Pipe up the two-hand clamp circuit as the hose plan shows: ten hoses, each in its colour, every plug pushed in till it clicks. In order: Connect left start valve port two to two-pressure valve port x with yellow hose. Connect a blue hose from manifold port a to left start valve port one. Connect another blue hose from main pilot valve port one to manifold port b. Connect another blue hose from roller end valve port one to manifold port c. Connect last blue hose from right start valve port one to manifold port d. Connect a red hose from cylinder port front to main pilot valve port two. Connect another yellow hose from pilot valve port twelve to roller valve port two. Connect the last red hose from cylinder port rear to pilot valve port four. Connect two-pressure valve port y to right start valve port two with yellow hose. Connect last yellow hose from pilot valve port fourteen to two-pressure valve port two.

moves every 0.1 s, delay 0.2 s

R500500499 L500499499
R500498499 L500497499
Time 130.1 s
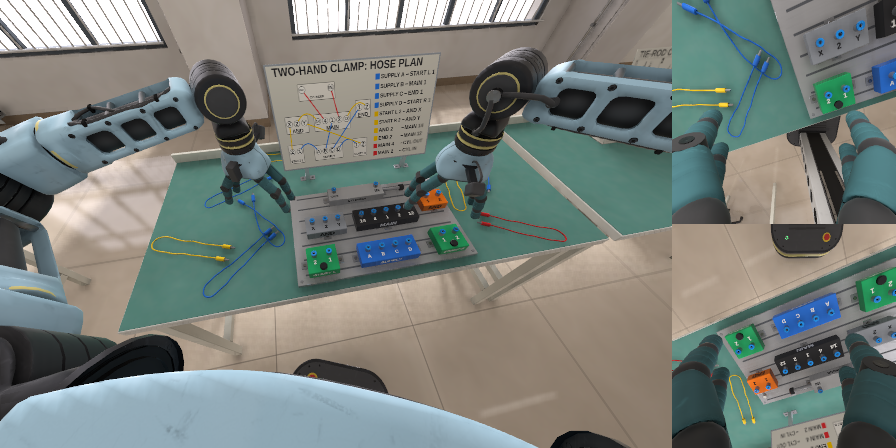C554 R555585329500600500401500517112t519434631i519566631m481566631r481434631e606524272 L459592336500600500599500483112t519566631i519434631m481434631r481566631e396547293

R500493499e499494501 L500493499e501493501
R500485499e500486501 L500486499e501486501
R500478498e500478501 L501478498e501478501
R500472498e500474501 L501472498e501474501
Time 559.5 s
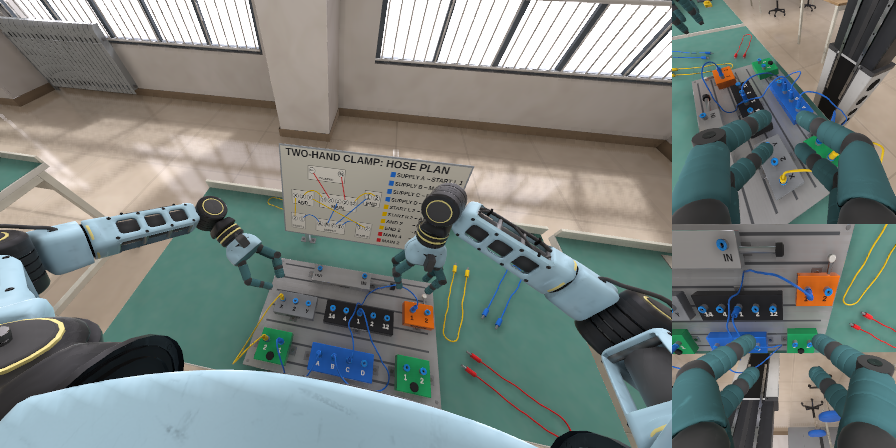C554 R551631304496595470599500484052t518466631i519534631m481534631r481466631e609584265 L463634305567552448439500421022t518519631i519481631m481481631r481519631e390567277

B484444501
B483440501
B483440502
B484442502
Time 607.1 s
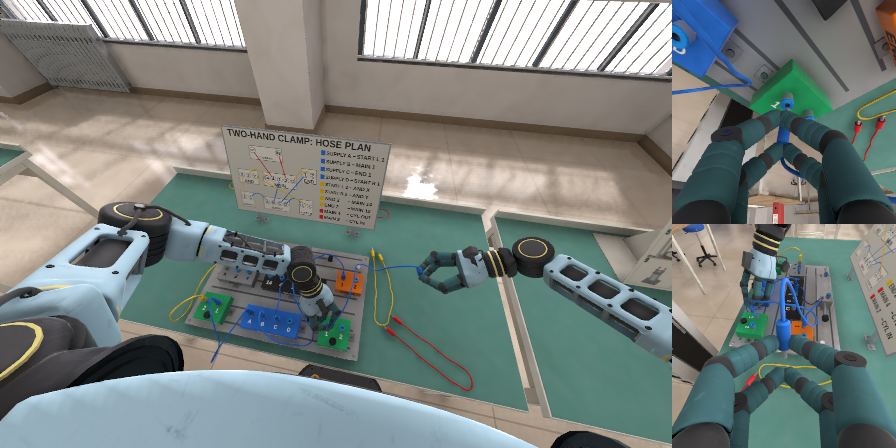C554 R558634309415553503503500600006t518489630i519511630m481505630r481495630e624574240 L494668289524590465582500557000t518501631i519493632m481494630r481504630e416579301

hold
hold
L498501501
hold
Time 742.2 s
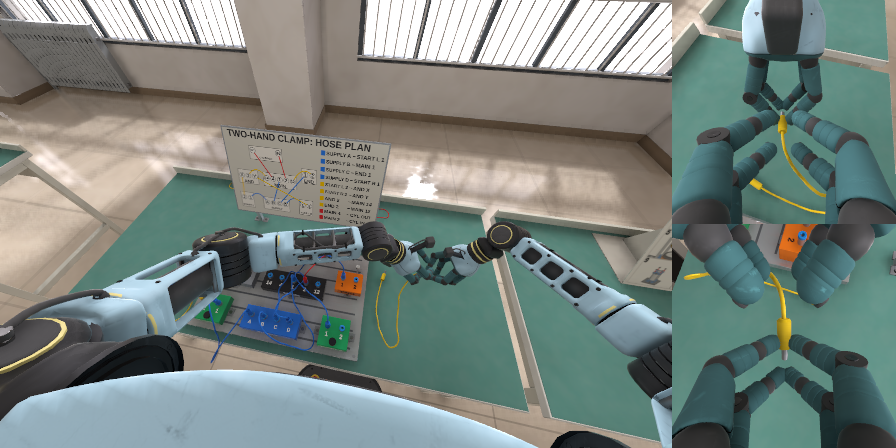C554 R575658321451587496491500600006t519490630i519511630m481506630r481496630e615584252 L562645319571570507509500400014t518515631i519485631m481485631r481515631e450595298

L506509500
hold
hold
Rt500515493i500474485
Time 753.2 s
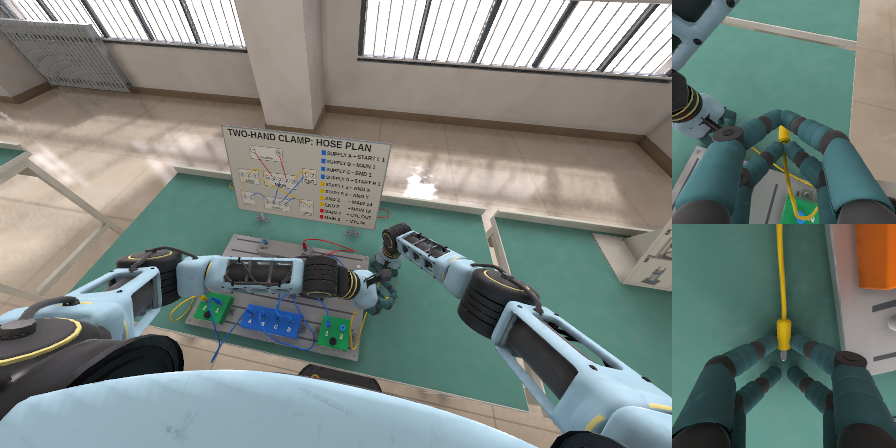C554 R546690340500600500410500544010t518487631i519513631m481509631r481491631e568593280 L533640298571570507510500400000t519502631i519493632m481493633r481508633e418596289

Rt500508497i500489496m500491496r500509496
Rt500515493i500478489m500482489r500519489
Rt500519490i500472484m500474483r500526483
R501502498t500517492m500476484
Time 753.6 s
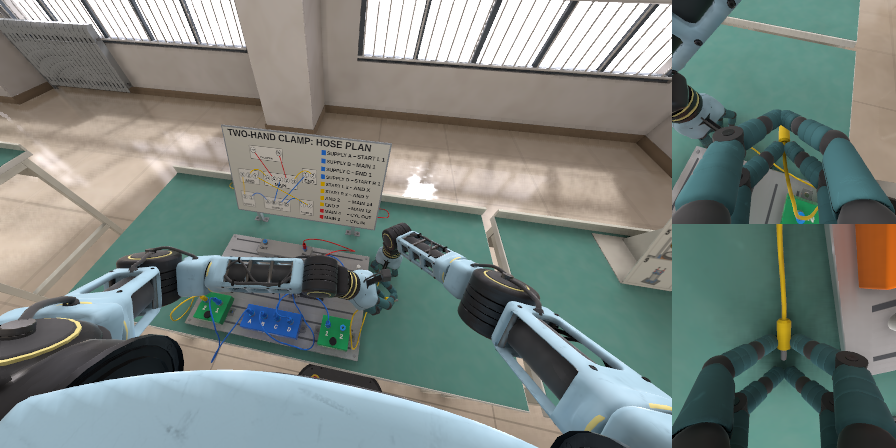C554 R546690340500600500410500544007t518489630i519512630m481506630r481494630e568593279 L534639298571570507510500400000t519502631i519493632m481493633r481508633e418596289

R501500498i500473485
R501493498
R501484498 L500498499
R500470499500501500500 L499491500500498502500
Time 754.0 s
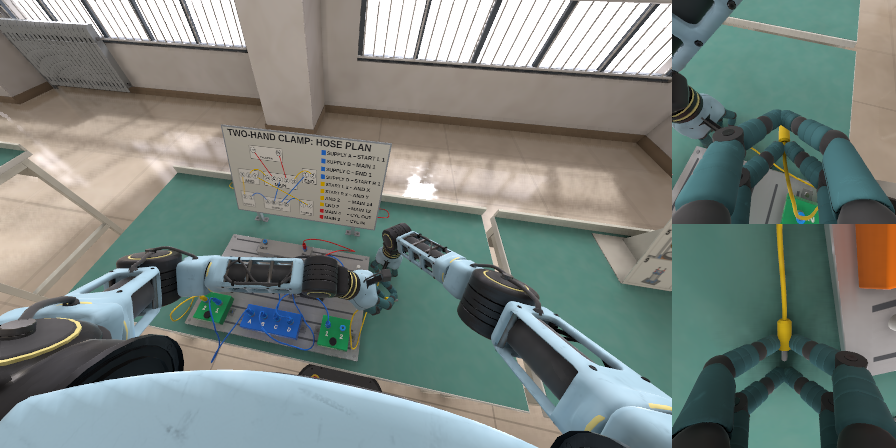C554 R546690340500600500410500544006t518490630i519512630m481505630r481495630e569593279 L533639297571570507510500400000t519502631i519493632m481493633r481508633e418596289

R501459498499502501500e534485502 L497481501500495505500
R501446497498503501500 L495465502499491509500
R501436496497504502500 L492453506497487514500e518488520
R500427497497506502500 L486448511495479520500e529484527
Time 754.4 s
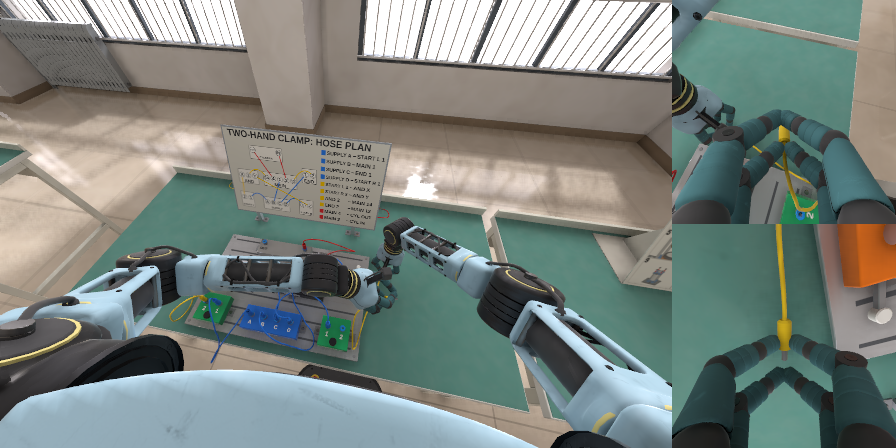C554 R546679339500600500411500545006t518490630i519512630m481505630r481495630e581589279 L533635298568572509513500401000t519502631i519493632m481493633r481508633e419595290

R500423498496506502500 L479451516492471525500e538482530
R500422497496507502500 L473461520489465526500
R500421497495508502500 L469472523487462526500t500468474i500547454m500546454r500454455
R500421495494511503500 L465483523484462524500t500471478i500544461m500543461r500457462e523479519
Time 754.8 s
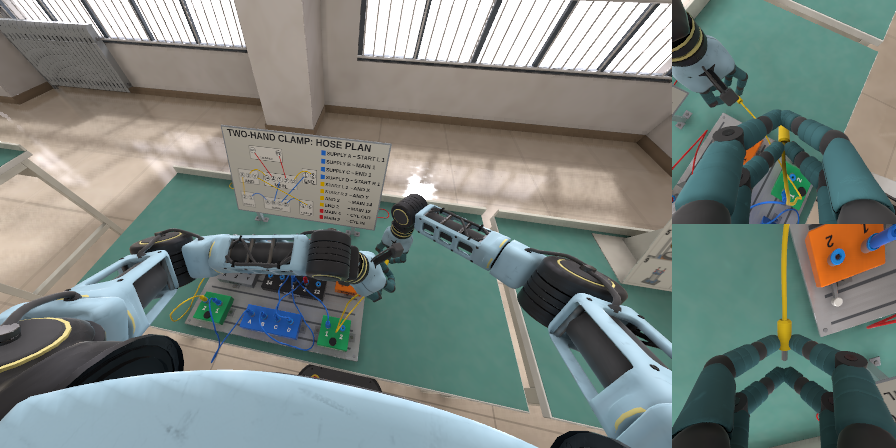C554 R545650338497600497415499552006t518490630i519512630m481505630r481495630e592580280 L525617304541589519546498411000t519502631i519493632m481495632r481506632e429590300

R500422493493516504500 L462491524482462522500t500474482i500541467m500540467r500460468e508468521
R501431490492526507500 L459499525480461519500t500477485i500537473m500536473r500464474e493463519
R502442488490535510500 L457506527479460516500t500480488i500532479m500531479r500469479e483467513
R504459486489540514500 L455516527478459512500t500484491i500527484m500526484r500474484e476482503
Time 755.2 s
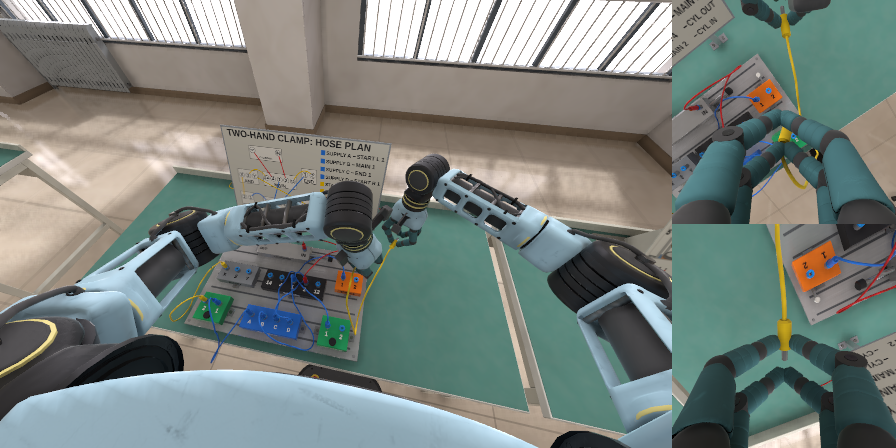C554 R545626337493599492423499564006t518490630i519512630m481505630r481495630e597571280 L513613311511599512578499437000t518502631i519493633m481495632r481506632e433581306

R505475485489541518500 L454525525478461508500t500488494i500521489m500520489r500480489e473498494
R507490484490540522500e530510468 L459536521481467505500t500492496i500515493m500514493r500486493e475509488
R509499484492539527500 L467544516485474503500t500493497i500513494m500512494r500488494
R511506484495536530500 L477549510490482502500
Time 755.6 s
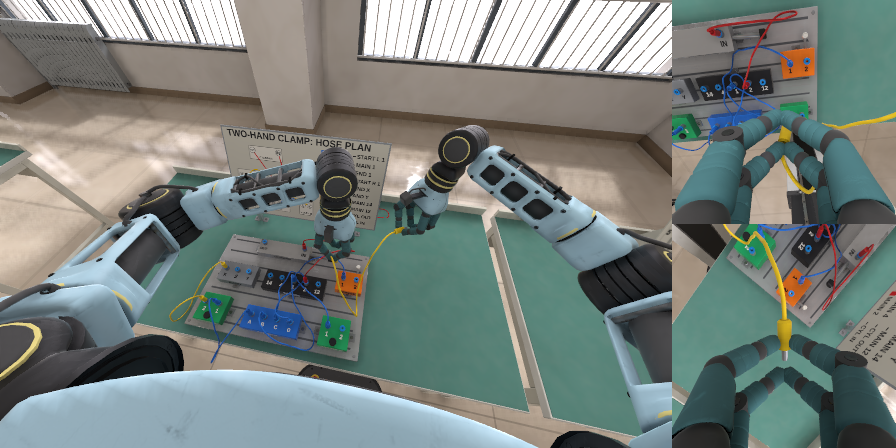C554 R547612331466594490468499595006t518490630i519512630m481505630r481495630e607572273 L495622321499598482599499487000t518503631i519493633m481495632r481507632e424577305

R512511483498534532500 L484550506493488501500
R512515483501531531500 L490551503497494500500
R511517484503527527500 L493551502499496500500
R508518487503520519500 L494551501500498500500
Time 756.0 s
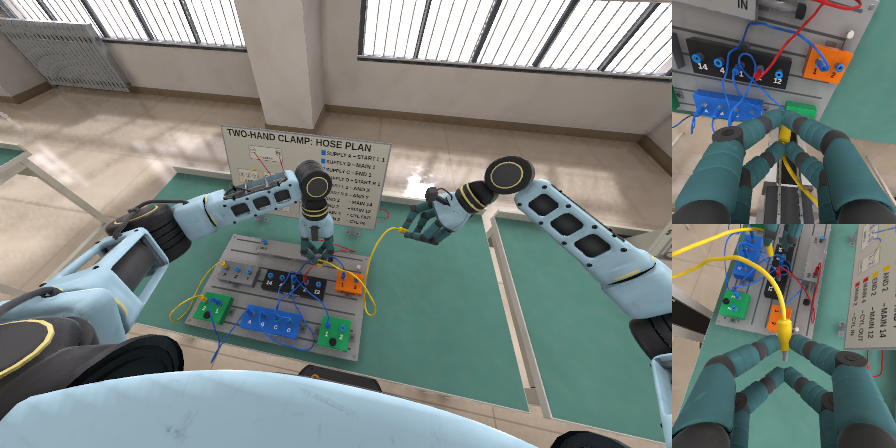C554 R549615327437577505506499600006t518490630i519512630m481505630r481495630e619578252 L488638324501596471600500505000t518503632i519492633m481495632r481508632e421583301

R505518490502513512500 L495548501499498500500
R502512494501507506500 L496540501
R500506497 L497531501
L498518500501500499500
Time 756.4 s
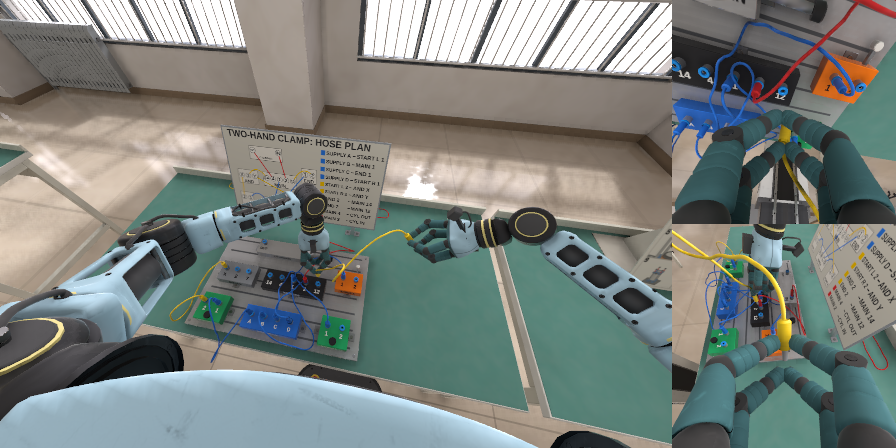C554 R552621324424561523529500596006t518490630i519512630m481505630r481495630e622579240 L486656325502595469600501508000t518503632i519492633m481495632r481508632e424589299

R499500499
hold
hold
hold
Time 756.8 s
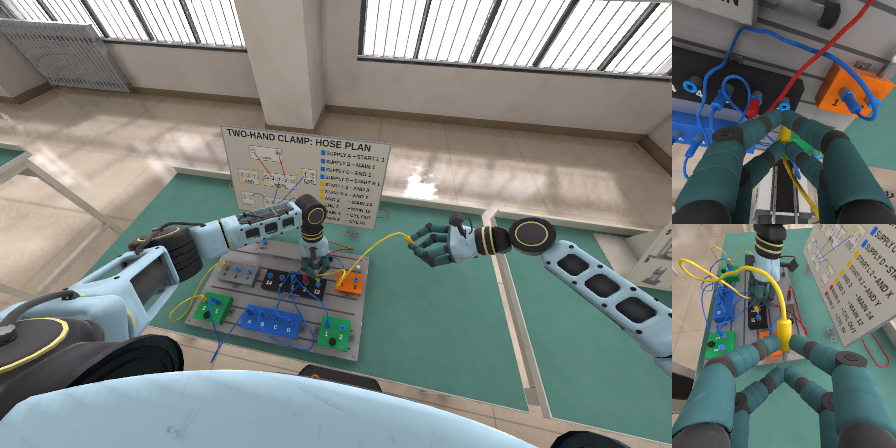C554 R552622323424560524531500595006t518490630i519512630m481505630r481495630e622579239 L486662325503595469600500509000t518503632i519492633m481495632r481508632e424591298

hold
hold
hold
hold
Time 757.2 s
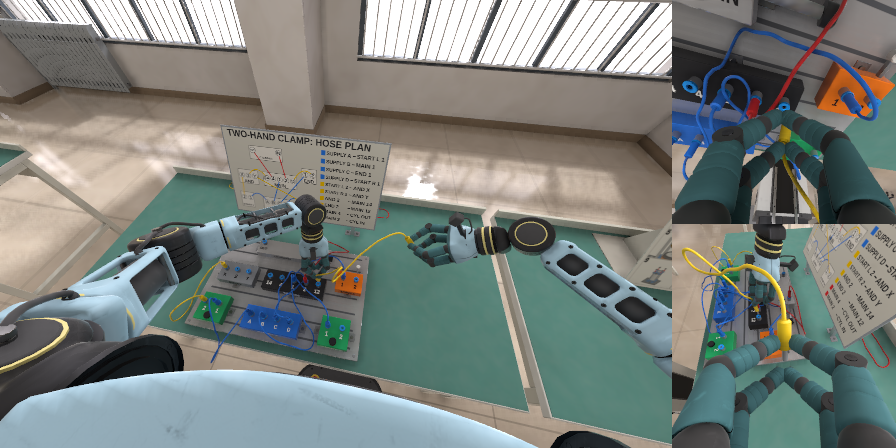C554 R552622323424560524531500595006t518490630i519512630m481505630r481495630e622579239 L486662325503595469600500509000t518503632i519492633m481495632r481508632e424591298

hold
hold
hold
hold
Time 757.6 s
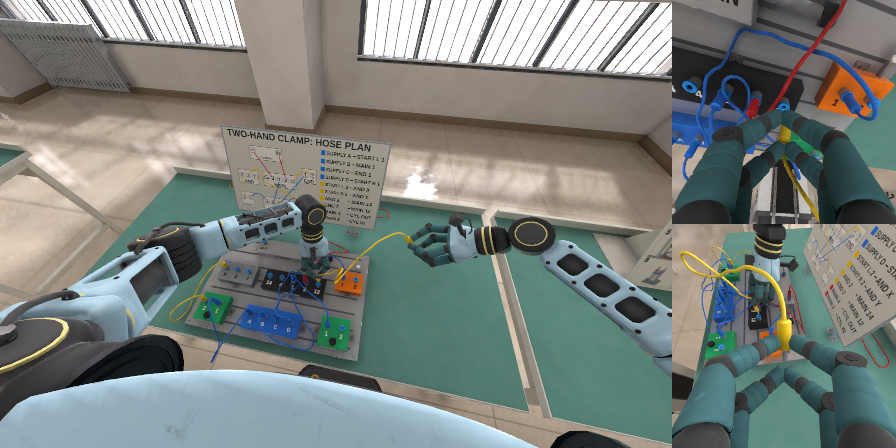C554 R552622323424560524531500595006t518490630i519512630m481505630r481495630e622579239 L486662325503595469600500509000t518503632i519492633m481495632r481507632e424591298

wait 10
L497506500497500500500
L496511500494500500500
L495513500493500500500
L497511500
Rt500515493i500472484 L499509500
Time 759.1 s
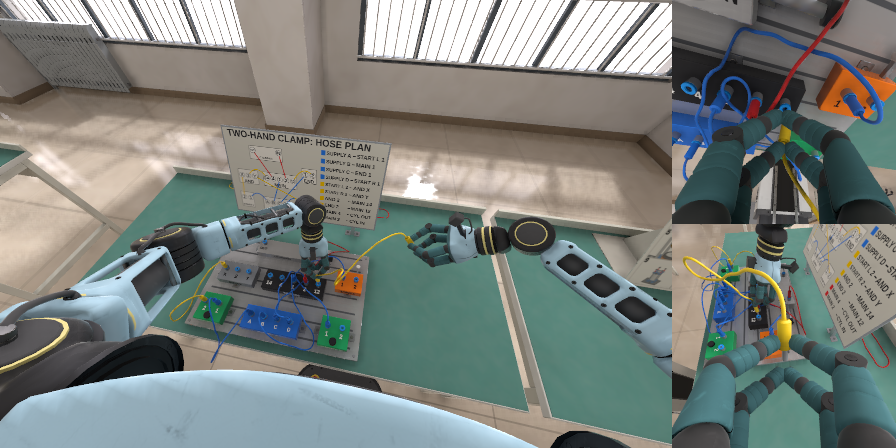C554 R552622323424560524531500595006t518490630i519512630m481505630r481495630e622579239 L485665325503594465600500509000t518503632i519492633m481495632r481507632e427592298

L500507499
L500504499
hold
hold
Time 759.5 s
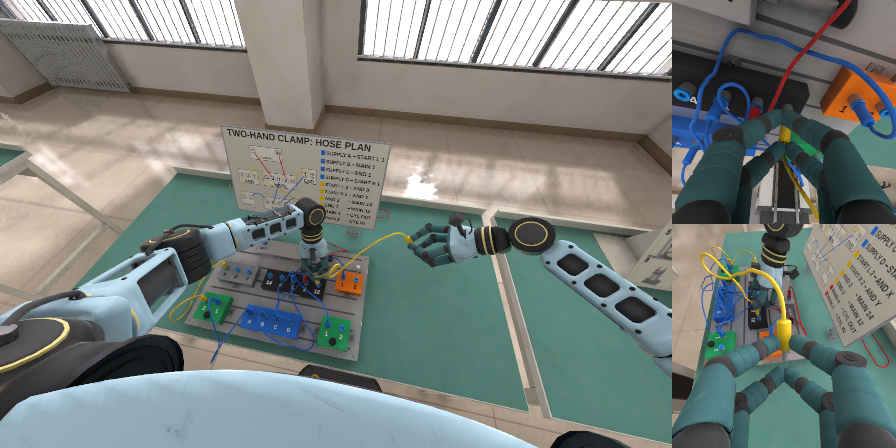C554 R552622323424560524531500595005t518490630i519511630m481505630r481495630e622579239 L485668325503593462600500508000t518503632i519492633m481495632r481507632e429592298

hold
hold
hold
hold
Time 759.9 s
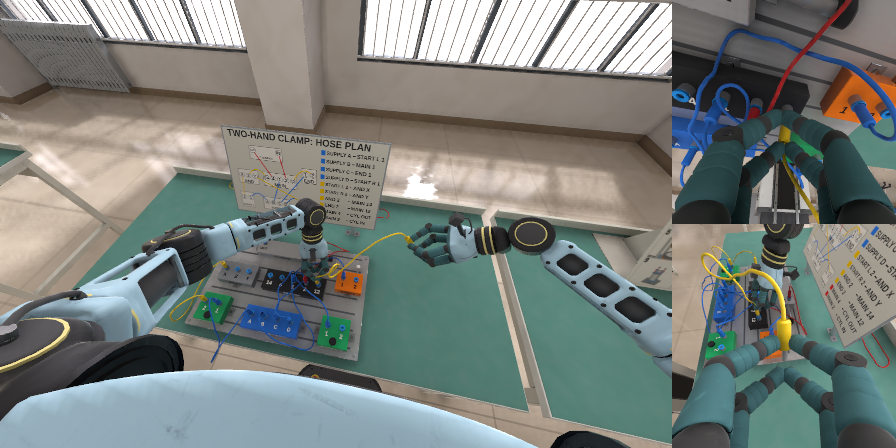C554 R552622323424560524531500595005t518490630i519511630m481505630r481495630e622579239 L485668325503593462600500508000t518503632i519492633m481494632r481507632e429592298

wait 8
Lr500487495
hold
L501501499
L502502499
L503503499
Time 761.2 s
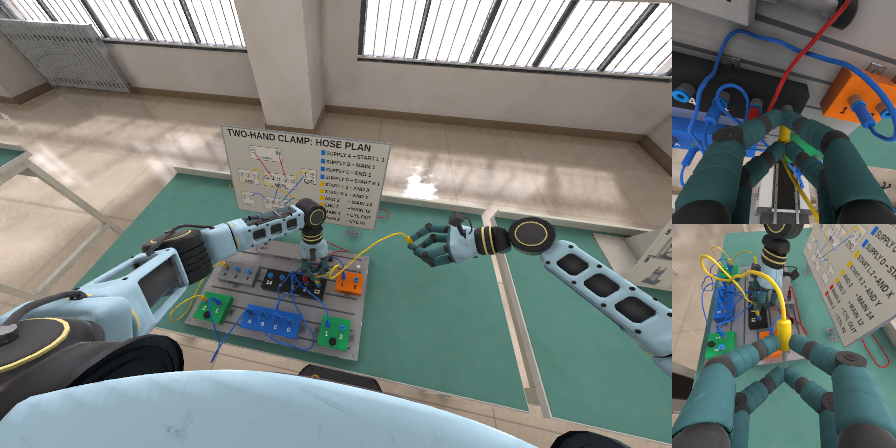C554 R552622323424560524531500595005t518490630i519511630m481505630r481495630e623579239 L485668325503593462600500508000t518503632i519492633m481494632r481507632e429592298

L502505499
L501507500t500491496i500515493m500515493r500486493
L500508499t500490496i500516493m500516493r500485493
L500508499500500499500t500489495i500518492m500517492r500484492
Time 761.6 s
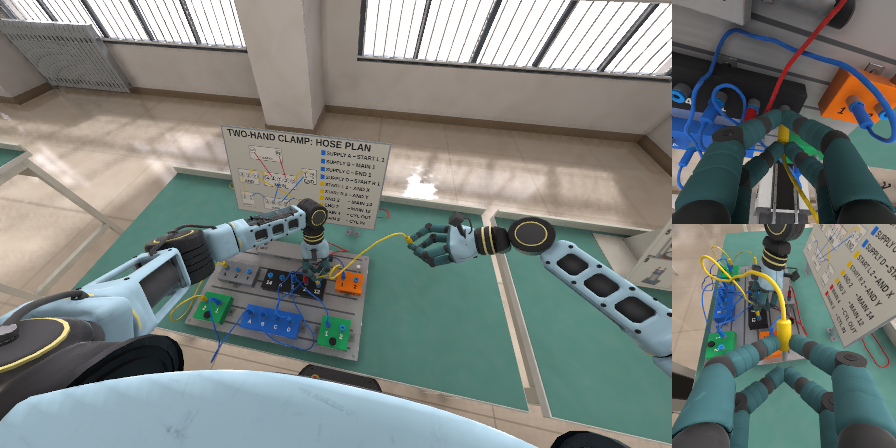C554 R552622323424560524531500595005t518490630i519511630m481505630r481495630e622579240 L486669325503593462600501508000t518503632i519492633m481494632r481507633e430593298

L500509499t500488494i500519491m500519491r500482491
L500511500t500488494i500520490m500520490r500481490
L499512500t500487493i500521488m500521489r500480489
L499510499t500486493i500523488m500522489r500479489
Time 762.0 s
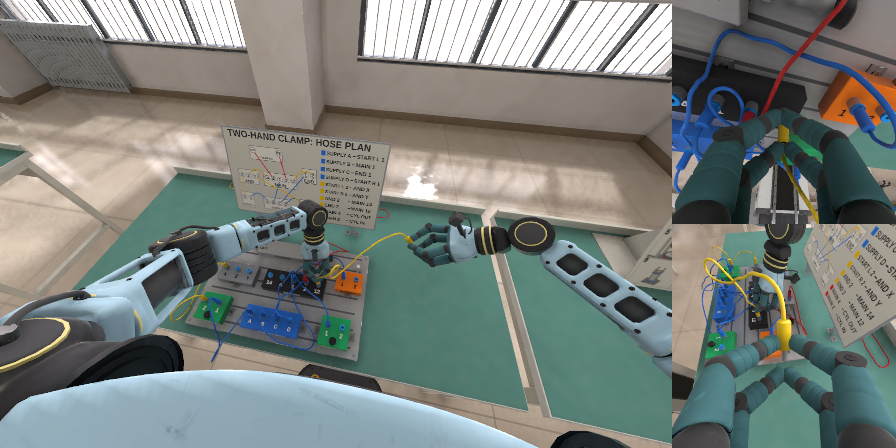C554 R552622324424560524531500595005t518490630i519511630m481505630r481495630e623579240 L486671326503592461600500508000t518503632i519492633m481494632r481507632e432593298

Li500524487m500523488r500478488
Lt500485492i500525486m500524487r500476487
Lt500484491i500526485m500525486r500475486
Lt500483491i500527484m500526485r500474485
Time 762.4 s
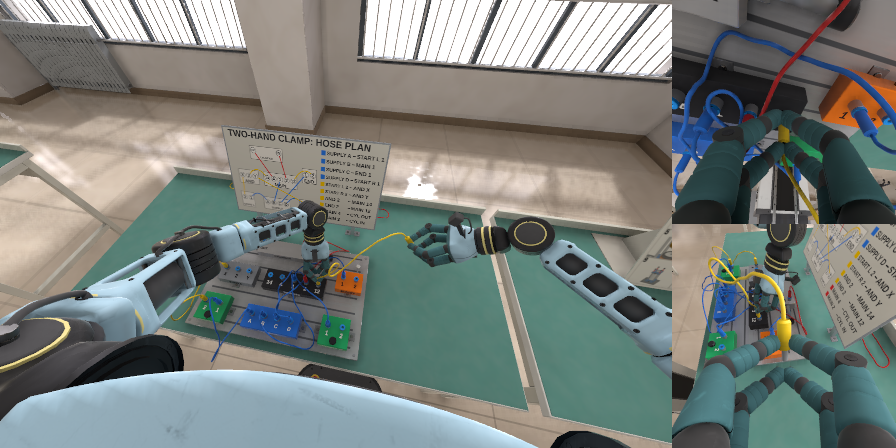C554 R552622324424560524531500595005t518490630i519511630m481505630r481495630e622579241 L486671326503592461600500508000t518503632i519493633m481494632r481506632e433594299

Lt500482490i500528483m500527484r500473484
Li500529482m500529483r500472483
Lt500481489i500530481m500530482r500471482
Li500531480m500531481r500470481
Lt500480488i500532479m500532480r500469480
Lt500479487i500533478m500533479r500468479
Lt500478487i500534477m500533478r500467478
Lt500478486i500535476m500534477r500466477
Lt500477485i500536474m500535475r500465475
Li500537473m500536474
Lt501476484i500538472m500537473r500464473
Li500539471m500538472r500463472
L500509499t500475483i500540470m500539471r500462471
L500507499t500474482i500540468m500539469r500461470
L500504499i500541467m500540468r500461469
L500501499t500473481i500542466m500541467r500460468
Rt501515493i499472483 L500499499i500542465m500541466r500460467
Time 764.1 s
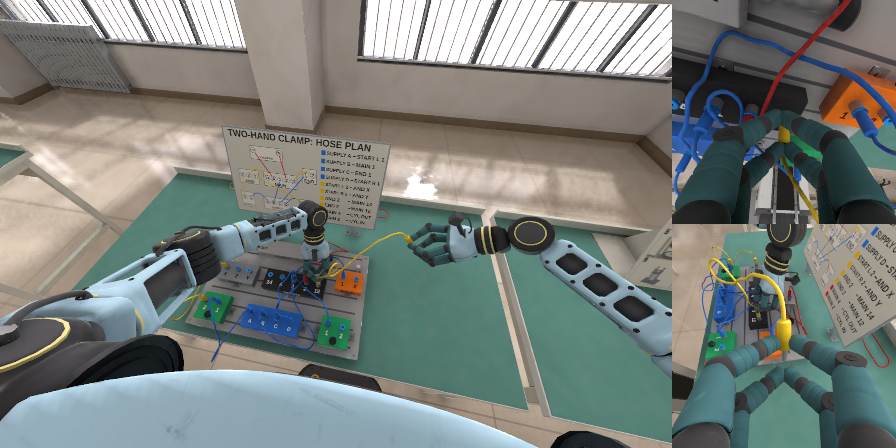C554 R552622324424560524531500595005t518490630i519511630m481505630r481495630e622579241 L486671326503592461600500508000t518502631i519493633m481494632r481506632e432593299

L500498499t500479486i500536474m500535475r500466475
Lt500495495i500516489m500515490r500486490
Lt500510499i500497497m500495498r500505498
Lt500513500i500492498m500490499r500509499
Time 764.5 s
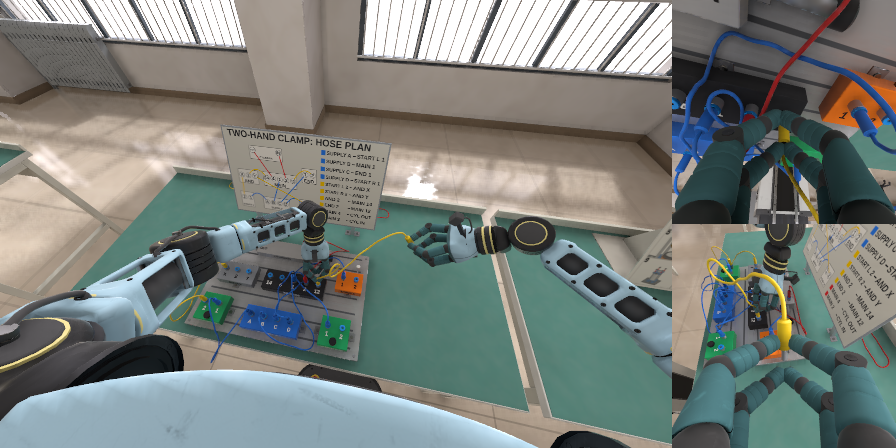C554 R552622323424560524531500595005t519490630i519511630m481505630r481495630e623579239 L486670325503592462600500508000t518502631i519493633m481494632r481506632e431593297

Li500490500m500489500r500509500
Li500490500m500491500
Li500493500m500497500r500503500
Li500495500m500501500
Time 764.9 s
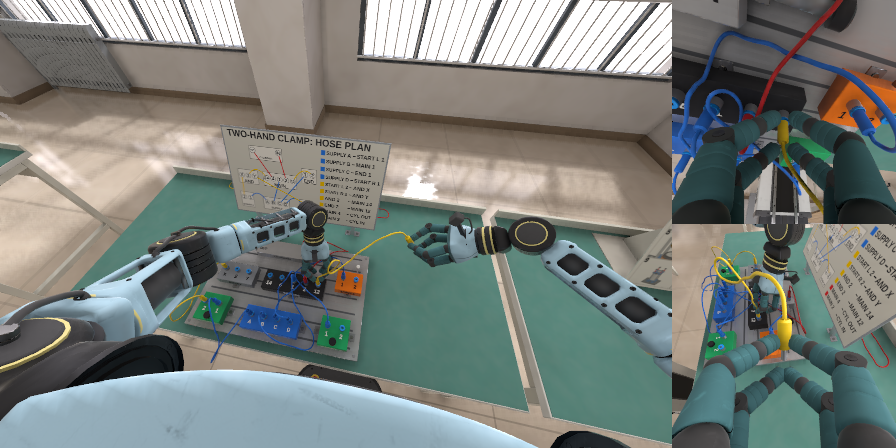C554 R552622323424560524531500595005t519490630i519511630m481505630r481495630e622579239 L486670325503592462600500508013t518515631i519485631m481484631r481515631e431593297

L499493501i500497501r500499500
L499483504
L500468507502503500500i500500501
L501456508504507500500
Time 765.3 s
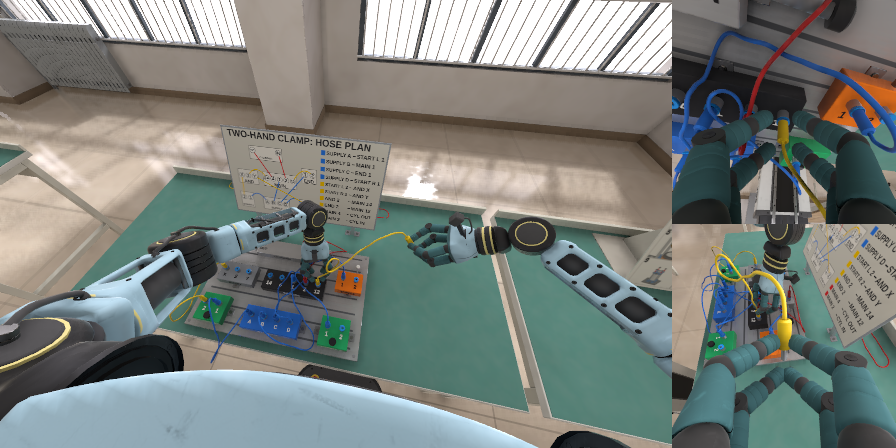C554 R552622323424560524531500595005t519490630i519511630m481505630r481495630e622579239 L486668326503592462600500508018t518515631i519481631m481485631r481516631e430593298

L504447506509518500500i500503500
L509443501514531499500i500503500e492477513
L512445496516541497500i500503500e493476513
L513449493515546495500e494477512
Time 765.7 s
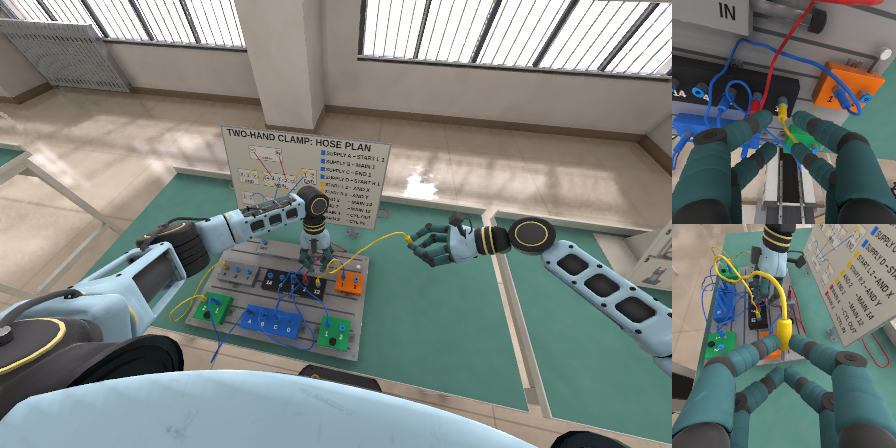C554 R552622323424560524531500595005t519490630i519511630m481505630r481495630e623579239 L487653329499595469600499494017t518515631i519482631m481485631r481515631e426587301

R493499498500500498500 L512452492513548493500
R485499497499499496500 L511454491512548491500
R470499496497499492500 L510456491511548489500
R458500494496498488500 L508457490511547486500
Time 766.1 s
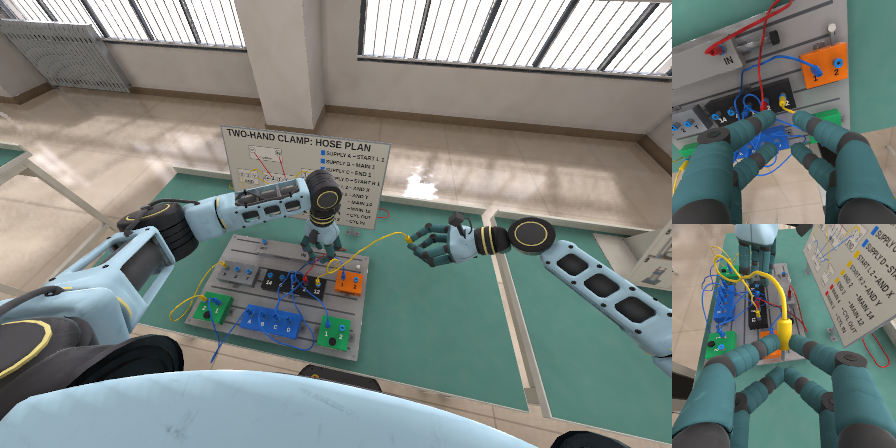C554 R551622323425561524531500595005t519490630i519511630m481505630r481495630e622579240 L491635327494599491581500442014t518515631i519485631m481485631r481515631e422579304

R445499493495498485500 L506459490510546481500
R436499491495498482500 L504461490508544477500
R436499491495498482500 L502464491506540471500
R443499492496498483500 L501467493504536466500
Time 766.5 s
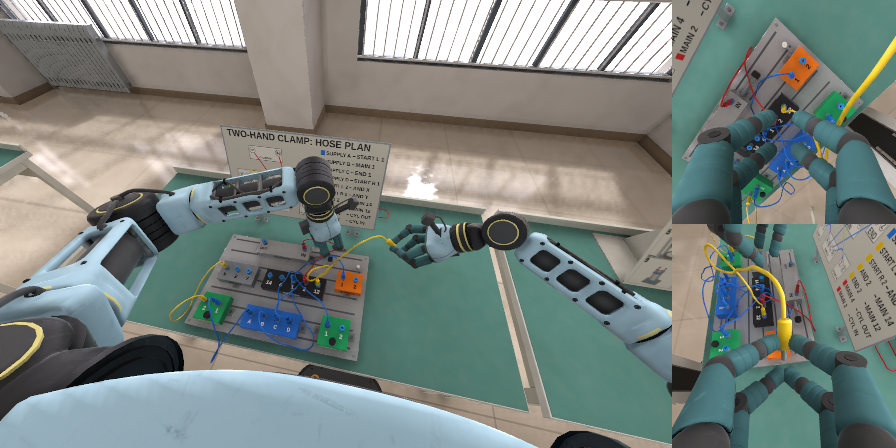C554 R536622321434573519528501596005t519490630i519511630m481505630r481495630e616582252 L495619324512599504536500407014t518515631i519485631m481485631r481515631e413574302

R456500493497499487500e469504540 L500472495501531464500e459494470
R469500494498499491500 L500476496498527466500
R483500496499499495500 L500482498497520472500
L501487500496514478500
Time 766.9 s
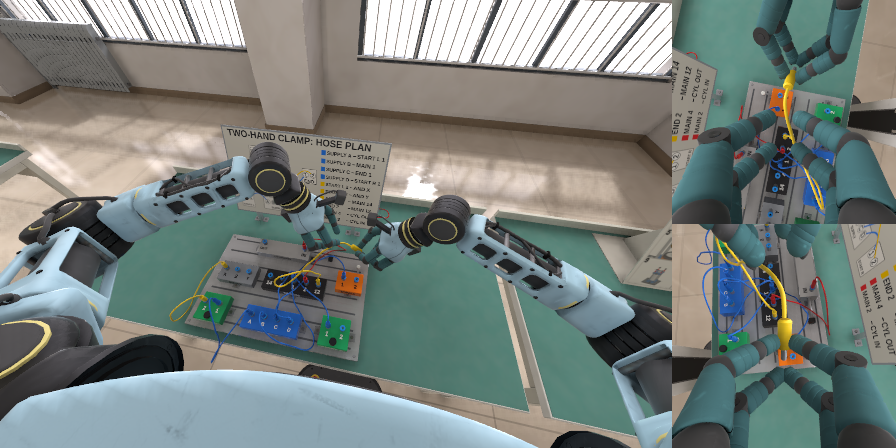C554 R516623318450586514526500597005t519490630i519511630m481505630r481495630e606585266 L498607322554584493488500401014t518515631i519485631m481485631r481515631e400572292

R499499499500500500500 L501492500497508486500
hold
hold
L500500499
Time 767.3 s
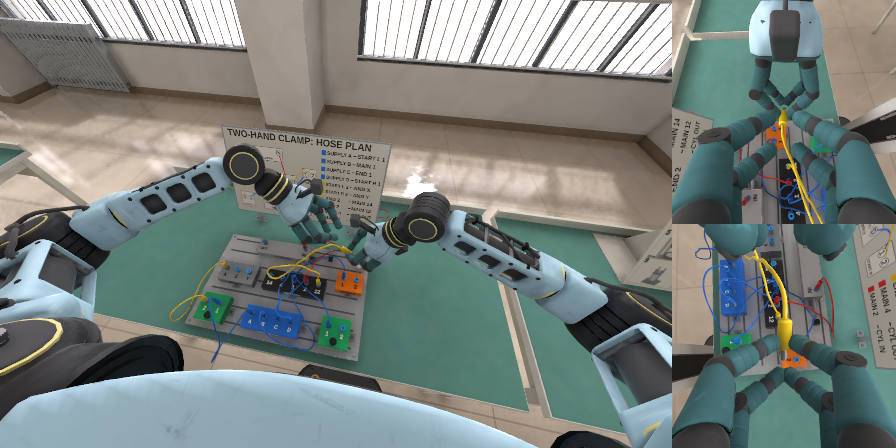C554 R514623318452587513525500597005t519490630i519511630m481505630r481495630e604585268 L498603321568571483475500403014t518515631i519485631m481485631r481515631e397573289

hold
hold
hold
hold
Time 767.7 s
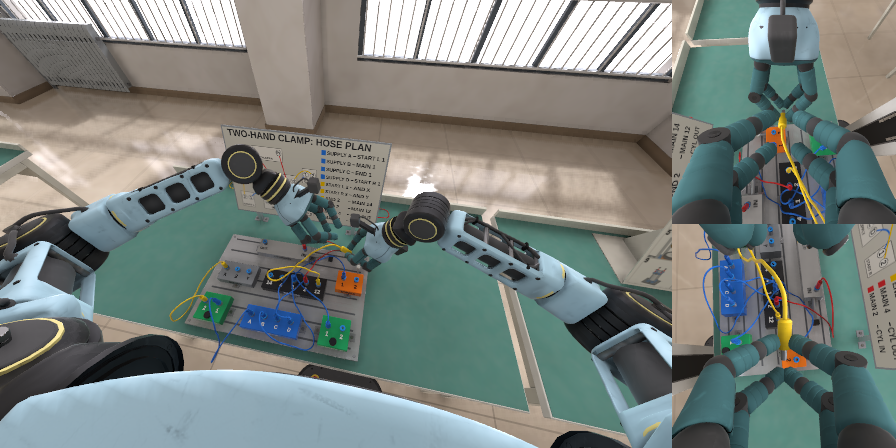C554 R514623318452587513526500597005t519490630i519511630m481505630r481495630e604585268 L497603322569570482475500403014t518515631i519485631m481485631r481515631e397573289

hold
L504505498500501500500
L508511497500502500500
L513518496500503501500
L516521495500504501500
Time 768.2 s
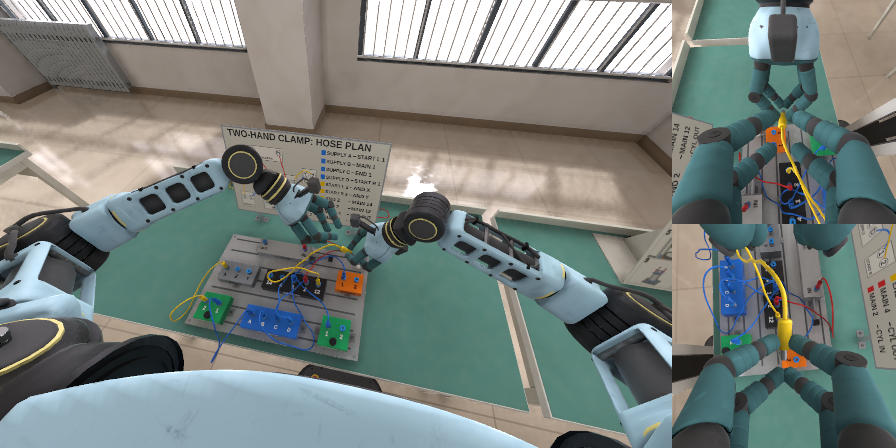C554 R514623318452587513526500597005t519490630i519511630m481505630r481495630e604585268 L499605321569570481474500404014t518515631i519485631m481485631r481515631e398574289

L514519495
Rt499514494i501472483 L512515496
Ri501472483 L509511497
Ri501472483 L507509497501500500500
